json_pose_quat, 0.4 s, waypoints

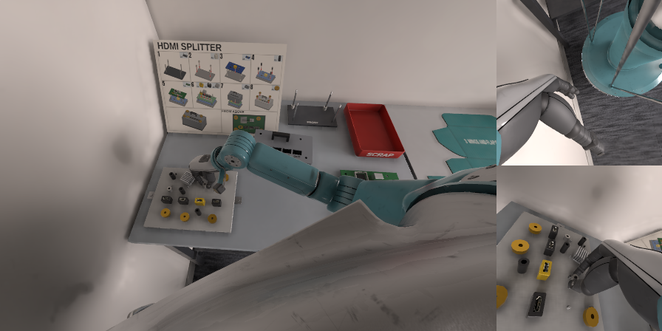R 424 -32 875, -8 12 -99, 81 59 0, 1, tips 15 35 125, 16 59 125, 7 43 74. L -22 257 596, -71 0 -70, -70 3 71, 96, tips 15 12 123, 21 -106 124, 4 -106 125. Base. Head -26 57. Camera 106 -30 1430, 49 -23 -84, -43 -90 0
{"right": {"position": [0.424, -0.032, 0.875], "rotation": [0.064, -0.454, -0.888, -0.032], "gripper": 0.001, "thumb": [0.015, 0.035, 0.125], "index": [0.016, 0.059, 0.125], "middle": [0.007, 0.043, 0.074]}, "left": {"position": [-0.022, 0.257, 0.596], "rotation": [0.277, 0.644, -0.661, -0.268], "gripper": 0.096, "thumb": [0.015, 0.012, 0.123], "index": [0.021, -0.106, 0.124], "middle": [0.004, -0.106, 0.125]}, "base": [0.000, 0.000, 0.000], "head": [-0.445, 1.001]}

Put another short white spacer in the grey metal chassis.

{"right": {"position": [0.423, -0.036, 0.897], "rotation": [0.064, -0.456, -0.887, -0.033], "gripper": 0.000, "thumb": [0.016, 0.046, 0.121], "index": [0.018, 0.048, 0.122], "middle": [0.007, 0.043, 0.068]}, "head": [-0.443, 1.001]}
